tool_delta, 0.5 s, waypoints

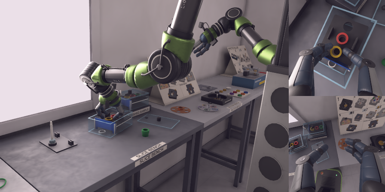R 245 147 1265, -46 74 50, 74 0 68, 43, tips 0 -31 146, 12 29 147, -12 29 147. L -135 411 1063, -7 86 51, 98 16 -14, 30, tips 0 24 145, 12 -18 145, -12 -28 147. Camera 478, 1 28 96, 100 -4 0

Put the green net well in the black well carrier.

R500500500500500499499t500500499i500500500m500500500 L517565450500500500512t500506500i500489502m500499500
